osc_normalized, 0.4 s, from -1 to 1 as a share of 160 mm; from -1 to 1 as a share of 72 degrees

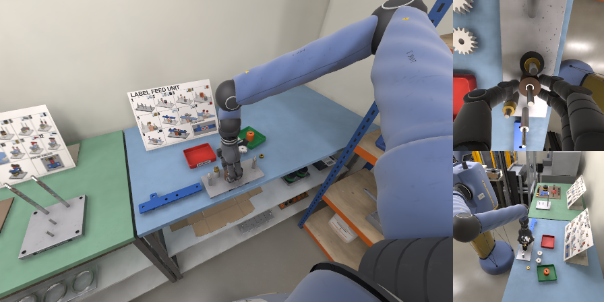R 609 -198 57, 0 0 -100, -99 -14 0, 33, tips 0 -28 177, 15 28 178, -15 28 178. Base. Camera 134 -32 673, 68 -22 -70, -32 -95 0

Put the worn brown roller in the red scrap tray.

[0.000, -0.001, 0.206, 0.000, 0.000, 0.000, 0.76, 0.000, 0.000, 0.000, 0.000, 0.000, 0.000, 0.000, 0.000, 0.000, 0.000, 0.000, 0.000]
